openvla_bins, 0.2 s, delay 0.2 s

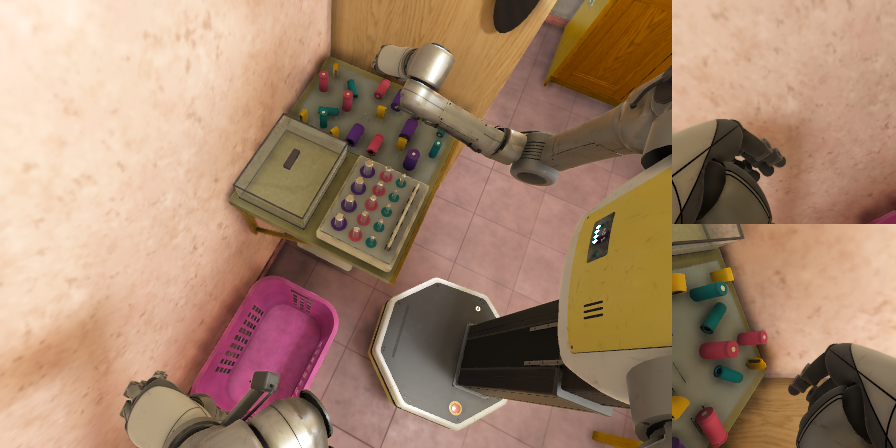R 159 -409 980, 30 -23 93, -89 -41 18, 73, tips 9 -10 133, 16 112 134, 6 47 82, -11 43 73. L -198 246 509, -3 37 93, 94 34 -11, 104, tips 9 10 133, 25 -112 135, 6 -113 135, -11 -113 131. Base. Camera 950, 3 -37 -93

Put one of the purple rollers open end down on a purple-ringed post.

129 130 130 128 128 128 167 129 132 129 128 123 130 128 128 128 128 128 128 128 128 128 128 128 128 255 128 128 128 128 128 128 128 128 128 128 128 128 128 128 128
